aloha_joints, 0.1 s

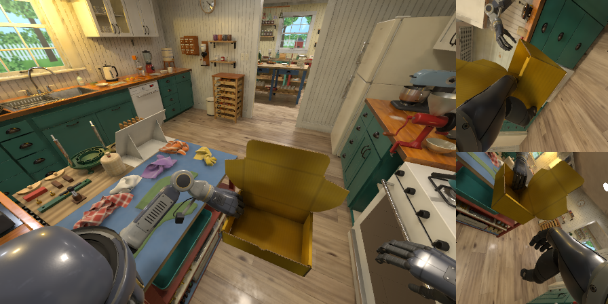R joints 90 49 -69 114 89 -77 -57, 421 -266 193, 38 9 -92, 41 88 25, 56, tips 15 11 124, 21 82 125, 4 82 125, -13 83 122, -27 85 109. L joints 76 40 -75 105 85 -77 -87, 443 171 123, 46 -21 -86, 10 98 -18, 3, tips 11 -37 121, 20 -56 123, 5 -55 126, -12 -56 121, -28 -57 110. Torso joints 638. Base. Head 26 36. Camera 109 38 656, 73 35 -58, 43 -90 0
[1.327, 0.700, -1.309, 1.836, 1.491, -1.342, -1.526, 0.04, 0.011, -0.037, 0.121, 0.020, -0.056, 0.123, 0.005, -0.055, 0.126, -0.012, -0.056, 0.121, -0.028, -0.057, 0.110, 1.579, 0.860, -1.205, 1.988, 1.554, -1.350, -1.001, 0.58, 0.015, 0.011, 0.124, 0.021, 0.082, 0.125, 0.004, 0.082, 0.125, -0.013, 0.083, 0.122, -0.027, 0.085, 0.109, 0.638, 0.000, 0.000, 0.000, 0.448, 0.620]

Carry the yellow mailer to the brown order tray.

[1.318, 0.702, -1.305, 1.824, 1.496, -1.339, -1.529, 0.00, 0.013, -0.058, 0.112, 0.020, -0.043, 0.118, 0.005, -0.046, 0.122, -0.012, -0.054, 0.120, -0.028, -0.055, 0.109, 1.570, 0.862, -1.205, 1.978, 1.551, -1.346, -1.002, 0.59, 0.015, 0.011, 0.124, 0.021, 0.082, 0.125, 0.004, 0.082, 0.125, -0.013, 0.083, 0.122, -0.027, 0.085, 0.109, 0.638, 0.008, 0.000, 0.000, 0.448, 0.620]
